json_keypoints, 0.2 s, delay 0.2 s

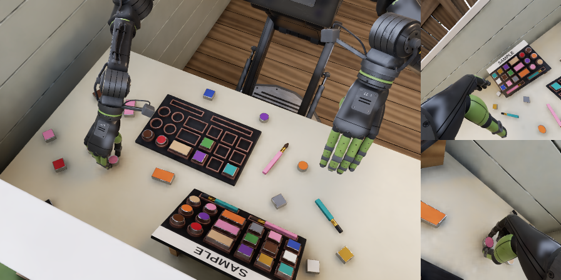R 664 -246 18, 1 0 -100, 100 2 1, 13, tips 15 28 124, 15 67 125, 6 44 74, -10 40 66, -22 39 59. L 529 262 293, 0 0 -100, -100 0 0, 96, tips 15 12 123, 21 -106 124, 4 -106 125, -13 -107 122, -28 -104 102. Base. Camera 1008 226 965, -47 -24 -85, -45 89 0
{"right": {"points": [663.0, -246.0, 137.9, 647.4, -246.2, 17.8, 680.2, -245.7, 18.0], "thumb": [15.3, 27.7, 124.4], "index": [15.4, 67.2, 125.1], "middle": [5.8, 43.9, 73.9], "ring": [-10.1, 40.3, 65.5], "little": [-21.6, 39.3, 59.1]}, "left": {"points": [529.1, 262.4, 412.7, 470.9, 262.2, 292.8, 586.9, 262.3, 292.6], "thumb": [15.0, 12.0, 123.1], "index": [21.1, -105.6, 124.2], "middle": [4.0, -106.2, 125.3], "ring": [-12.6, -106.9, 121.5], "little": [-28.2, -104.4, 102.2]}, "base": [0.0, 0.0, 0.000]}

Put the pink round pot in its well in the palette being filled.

{"right": {"points": [657.5, -245.2, 162.4, 648.5, -244.0, 42.3, 668.5, -243.7, 42.5], "thumb": [15.3, 39.7, 121.4], "index": [16.4, 56.2, 122.1], "middle": [5.9, 44.0, 68.6], "ring": [-10.0, 40.2, 60.2], "little": [-20.1, 40.4, 54.9]}, "left": {"points": [529.3, 262.3, 412.7, 471.0, 262.2, 292.8, 587.0, 262.2, 292.6]}, "base": [0.1, 0.1, 0.000]}
